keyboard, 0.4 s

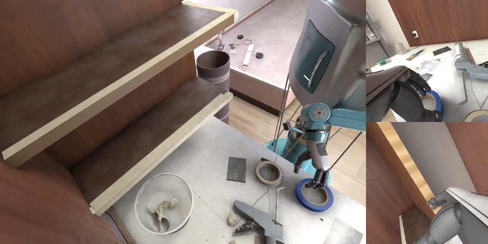R 84 21 776, -13 28 -95, -99 -3 12, 96, tips 15 -12 123, 21 106 124, 4 106 125. L 304 693 298, -32 92 -22, -28 13 95, 44, tips 15 -17 124, 21 -76 125, 4 -76 125. Camera 777, -12 75 65, 99 16 0

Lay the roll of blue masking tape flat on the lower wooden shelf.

L> d13 f15 w5
